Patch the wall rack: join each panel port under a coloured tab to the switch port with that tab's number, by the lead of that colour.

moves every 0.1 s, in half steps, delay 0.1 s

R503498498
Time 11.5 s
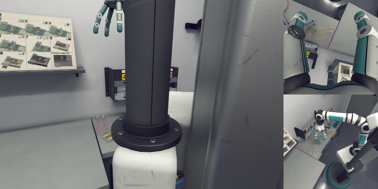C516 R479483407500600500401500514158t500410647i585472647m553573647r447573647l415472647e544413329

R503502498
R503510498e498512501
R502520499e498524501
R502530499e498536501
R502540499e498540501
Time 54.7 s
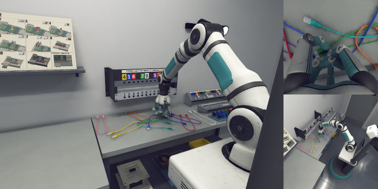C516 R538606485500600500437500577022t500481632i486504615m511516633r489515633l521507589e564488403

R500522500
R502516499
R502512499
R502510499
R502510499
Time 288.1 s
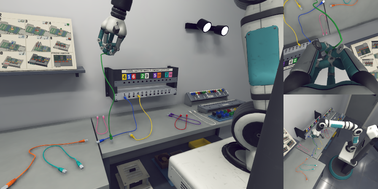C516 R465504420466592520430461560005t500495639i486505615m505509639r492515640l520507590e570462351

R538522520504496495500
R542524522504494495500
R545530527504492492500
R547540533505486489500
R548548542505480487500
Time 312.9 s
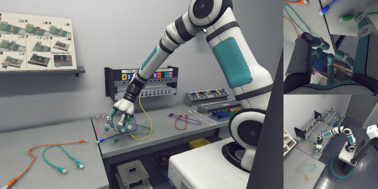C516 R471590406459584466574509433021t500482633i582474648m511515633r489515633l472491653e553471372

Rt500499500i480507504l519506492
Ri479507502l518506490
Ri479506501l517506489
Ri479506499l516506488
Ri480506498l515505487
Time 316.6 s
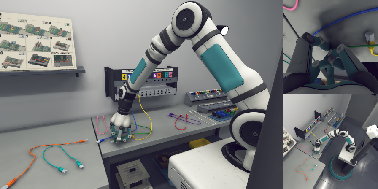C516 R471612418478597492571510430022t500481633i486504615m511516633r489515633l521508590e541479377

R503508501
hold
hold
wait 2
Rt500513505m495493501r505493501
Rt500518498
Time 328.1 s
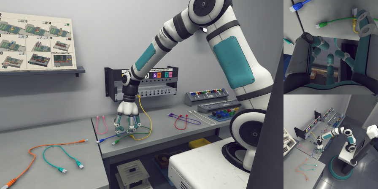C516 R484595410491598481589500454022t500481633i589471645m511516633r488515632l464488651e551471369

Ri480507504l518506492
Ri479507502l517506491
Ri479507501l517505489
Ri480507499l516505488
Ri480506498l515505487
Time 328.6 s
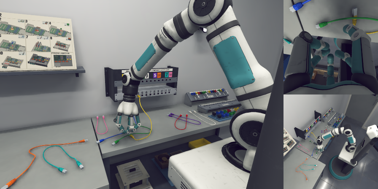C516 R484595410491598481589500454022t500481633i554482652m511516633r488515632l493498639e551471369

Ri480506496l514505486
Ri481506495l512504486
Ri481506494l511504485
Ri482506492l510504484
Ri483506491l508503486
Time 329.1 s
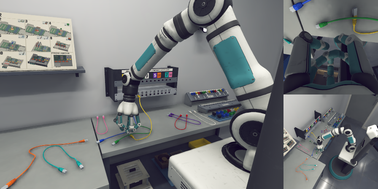C516 R484595410491598481589500454022t500481633i526492647m511516633r488515632l514504619e551471369

Ri483506490l505501489
Ri484505489l502500491
Ri485505488l500500493
Ri486504487l500500494
Ri487504486l499500494
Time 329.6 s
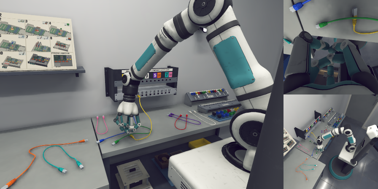C516 R484595410491598481589500454022t500481633i501500633m511516633r488515632l521507601e551471369

Ri488504485l499500494
Ri489504485l499500495
Ri491503486
R502498499i494502488
R492510506501510502500i495502490
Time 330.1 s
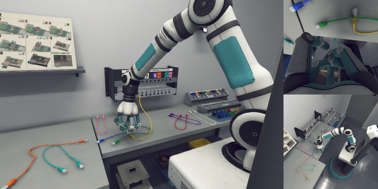C516 R484595410491598481589500454022t500481633i486504617m511516633r488516632l520507591e551471369

R477526513502520503500
R471536517503526505500
R469536519503526505500
R473534514502524503500
R478532510502520503500
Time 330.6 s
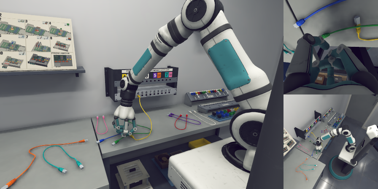C516 R478602413485598485580503440022t500481633i486505615m511516633r488516632l520507590e547474373

R482528505502512503500
R488526501502506503500
R493522497
R499518496
R501514497500500500500
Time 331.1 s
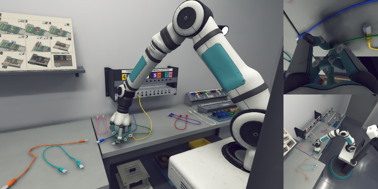C516 R473610415482598488573505432022t500481633i486505615m511516633r488516632l520507590e542478376

R502512499
R502510499
R503508498
R503504498
hold
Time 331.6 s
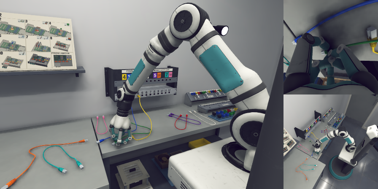C516 R472613415482598488573505432022t500481633i486505615m511516633r488516632l520507590e540480377

hold
Rt500510506m495493501r505493501
Rt500512505
Rt500518496m495493501r505493501
Rt500508502m495493500r505493500
Rt500518494m494492498r505492499
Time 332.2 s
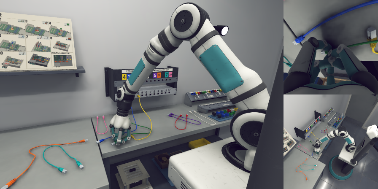C516 R472613415482598488573505432009t500491637i486505615m507510634r491513636l520507590e540480377

Rt500523485m495491498r505491499
R505508497m495489495r505488495
Rm495487492r505486493
hold
hold
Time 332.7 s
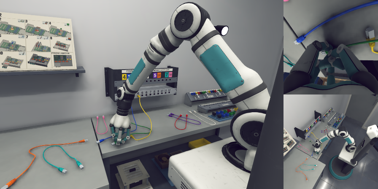C516 R472612415482598488573506432007t500495640i486505615m506511638r492515640l520507590e540480377

R507510493t500515488r504490495
R509508492499500498500
R512504492
R511496495
R511490498
R507482500r504489494
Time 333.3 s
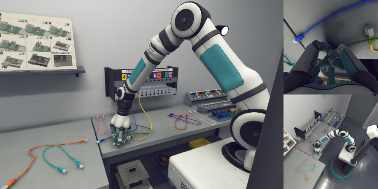C516 R473612414483598488573505432007t500495640i486505615m506511638r492515641l520507590e541479376

R507478503
R507478503
R506486501
hold
hold
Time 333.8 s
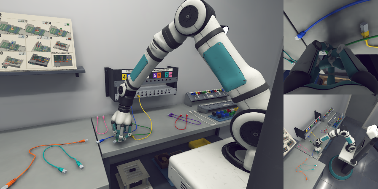C516 R474608415482598488573505432007t500494640i486505615m506511638r492515641l520507590e543477375

hold
hold
hold
hold
R504490502502496499500
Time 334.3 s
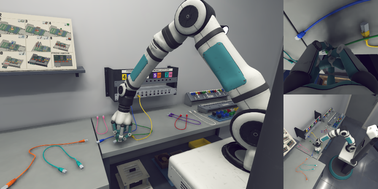C516 R474608415483598488573505432007t500494640i486505615m506510638r492515641l520507590e543477375

R505480504504492499500
R506470506507488500500
R510464508511486498500
R512456511512480497500
R513448513514476495500
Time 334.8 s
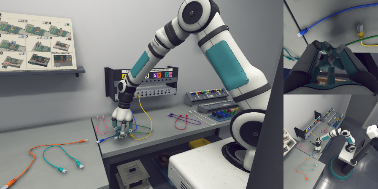C516 R475604416484598491577507437007t500494641i486505615m506510638r492515641l520507590e546475373

R516438513515470497500
R517430515517464496500
R521424517518458495500
R523418520519454497500
R527410523521450498500
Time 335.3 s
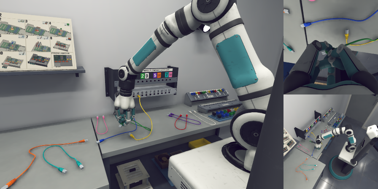C516 R479588420489599501592511462007t500494641i486505615m506510638r492515641l520507590e554469366

R528404524521444498500
R528404524519440497500
R527406523518440495500
R529408521517440496500
R531410520515440494500
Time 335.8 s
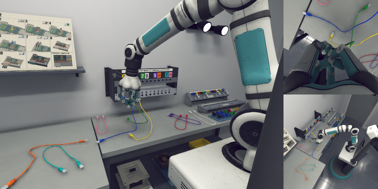C516 R485564427487598513598511513007t500494641i486505615m506510638r492515641l520507590e566463357

R531414520516438492500
R528416520516438492500
R527420518515438490500
R526422516515438490500
R523424516515440490500
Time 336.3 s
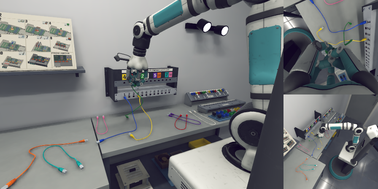C516 R493539433483597520572498569007t500494641i486505615m506510638r492515641l520507590e575461350

R522426514517440489500
R521428513517440489500
R521432513515440487500
R519434511517440486500
R518436509517440486500
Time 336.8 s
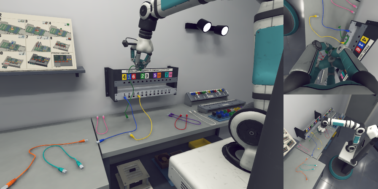C516 R498520437481595524523481595007t500494640i486505615m506510638r492515641l520507590e579461347

R516440506517440486500
R514442507517440486500
R516446509519438485500
R517450508519438485500
R520454508518440483500
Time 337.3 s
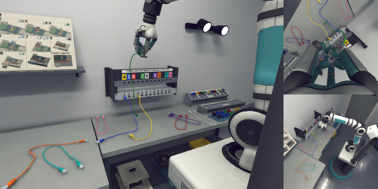C516 R501504440479594528467466588007t500494640i486505615m505510638r492515641l520507590e580461346

R523458509519442482500
R523464509519440482500
R524466510518440480500
R528472513517442479500
R531476513517442479500
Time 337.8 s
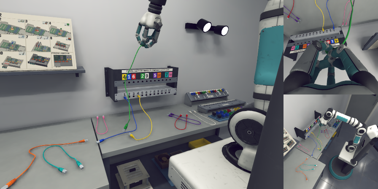C516 R506494442477592532421464550007t500494640i486505615m505510638r492515641l520507590e581461345

R532480512519440478500
R533486514519442478500
R536492514518442476500
R539496515518444476500
R539502515516444477500
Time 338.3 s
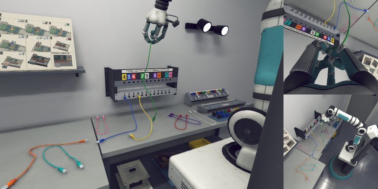C516 R514489446478591535402479495007t500494640i486505615m505510638r492515641l520507590e582460343

R540506516513444477500
R540510516512444475500
R540514516512446475500
R539516515513450477500
R536514514511452478500
